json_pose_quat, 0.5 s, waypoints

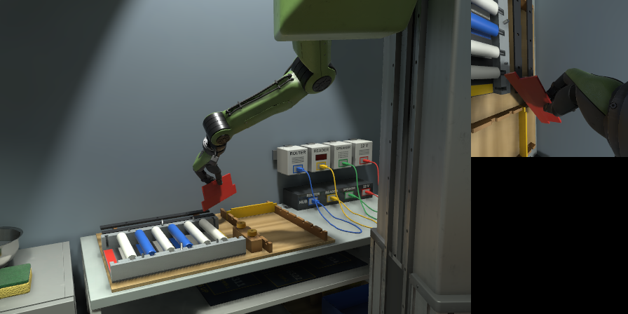R 263 -579 150, -40 -49 -78, 87 -47 -15, 0, tips 15 40 124, 23 55 125, 7 55 125, -10 42 56. Base. Camera 182 591 437, 2 -98 -18, -100 -1 -3
{"arm": {"position": [0.263, -0.579, 0.150], "rotation": [0.105, 0.795, 0.505, -0.318], "gripper": 0.000, "thumb": [0.015, 0.040, 0.124], "index": [0.023, 0.055, 0.125], "middle": [0.007, 0.055, 0.125], "ring": [-0.010, 0.042, 0.056]}, "base": [0.000, 0.000, 0.000]}

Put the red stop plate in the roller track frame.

{"arm": {"position": [0.387, -0.441, 0.151], "rotation": [0.173, 0.634, 0.716, -0.237], "thumb": [0.016, 0.052, 0.120], "index": [0.022, 0.049, 0.123], "middle": [0.006, 0.048, 0.122]}}
